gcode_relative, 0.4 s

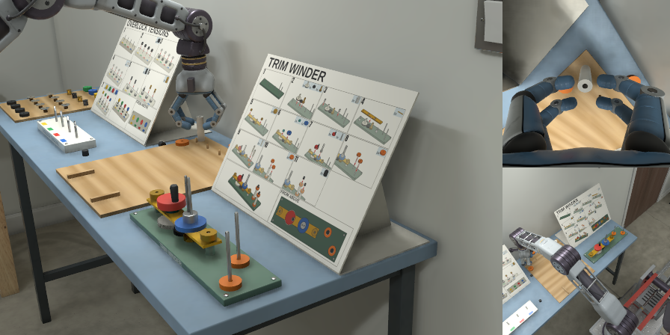R 394 -704 867, 1 0 -100, -64 -77 0, 29, tips 18 -23 131, 18 22 131, -18 22 131, -18 -22 131. Base. Camera -1006 -37 1335, 81 -47 -35, -51 -86 -4

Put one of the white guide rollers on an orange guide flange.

G91 G1 X0.0 Y0.0 Z0.0 A0.0 B0.0 C0.0 S9.4
M100 (thumb) 0.0 8.2 0.1
M100 (index) 0.0 -8.5 0.1
M100 (middle) 0.0 -8.5 0.1
M100 (ring) 0.0 7.5 0.1
